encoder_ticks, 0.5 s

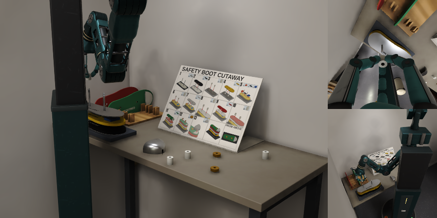R joints -100 32 107 20 -102 159, -33 459 300, 1 0 -100, 65 -76 0, 15, tips 0 -14 152, 13 8 152, -16 9 152. Torso joints 734. Base. Camera -120 -1419 662, 21 94 -27, 98 -22 0
916,2413,3261,2272,884,3860,15,0,-14,152,13,8,152,-16,9,152,734,0,0,2048

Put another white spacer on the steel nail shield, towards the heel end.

911,2405,3251,2271,901,3856,1,0,-5,148,-1,1,145,-2,1,145,734,0,0,2048
